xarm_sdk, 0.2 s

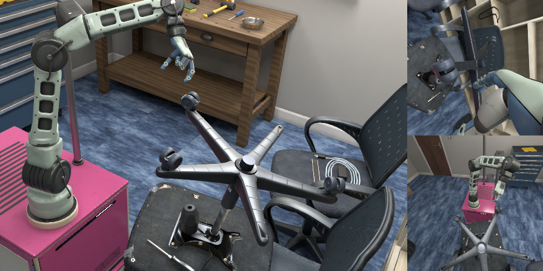R 619 215 1226, -15 -53 -83, 95 16 -27, 75, tips 13 -5 105, 20 83 106, 5 83 105, -9 34 55, -18 33 50. Camera 1364 -903 1864, -41 73 -55, 85 52 7
arm.set_servo_cartesian([619.4, 215.2, 1226.0, -161.8, 28.5, 108.8])
arm.set_gripper_position(791)
arm.move_thumb(12.6, -4.8, 104.6)
arm.move_index(20.4, 82.7, 105.6)
arm.move_middle(5.4, 82.9, 105.4)
arm.move_ring(-8.5, 34.3, 55.2)
arm.move_little(-18.1, 33.1, 50.4)

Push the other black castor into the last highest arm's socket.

finish()
